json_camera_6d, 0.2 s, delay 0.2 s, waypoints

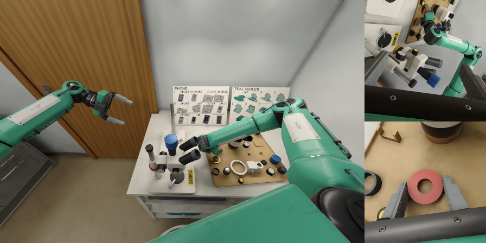R 230 173 796, 56 29 78, 56 56 -61, 53. L -270 -41 575, 86 39 32, 50 -78 -38, 110. Base. Camera 687, 0 -73 -68
{"right": {"position": [0.230, 0.173, 0.796], "rotation": [0.613, -0.776, -0.151, 0.562, 0.562, -0.607], "gripper": 0.053}, "left": {"position": [-0.270, -0.041, 0.575], "rotation": [-0.097, -0.486, 0.868, 0.495, -0.781, -0.382], "gripper": 0.110}, "base": [0.000, 0.000, 0.000]}

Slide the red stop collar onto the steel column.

{"right": {"position": [0.230, 0.173, 0.796], "rotation": [0.613, -0.775, -0.151, 0.563, 0.563, -0.606], "gripper": 0.039}, "left": {"position": [-0.270, -0.041, 0.575], "rotation": [-0.101, -0.486, 0.868, 0.494, -0.782, -0.380], "gripper": 0.110}, "base": [0.000, 0.000, 0.000]}
